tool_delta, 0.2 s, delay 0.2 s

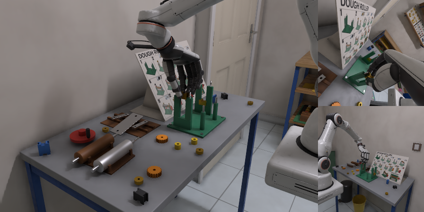R 86 342 975, 20 98 -9, 55 -4 83, 14, tips 22 50 176, 30 85 178, 6 85 178, -17 80 172, -39 82 155. Base. Camera 496, 0 38 93, 100 -1 0

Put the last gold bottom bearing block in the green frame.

R501499505500500500486t501517494i499488496m500494497r500500500 B500500500
